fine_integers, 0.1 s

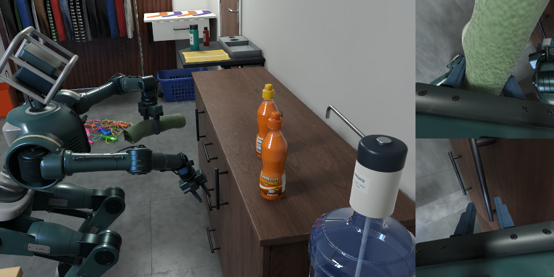R 590 21 454, 46 0 -89, 89 1 46, 34. L 398 202 712, -1 0 -100, 64 -77 -1, 56. Base. Camera 449 -1265 1374, 12 89 -44, 99 -15 -4
58997,2126,45413,19483,19583,4713,3408,39820,20181,71208,-29506,-10609,142,5618,0,0,0

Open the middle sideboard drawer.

59362,2106,44876,19482,19572,4726,3408,39811,20182,71296,-29513,-10549,119,5038,19,15,0
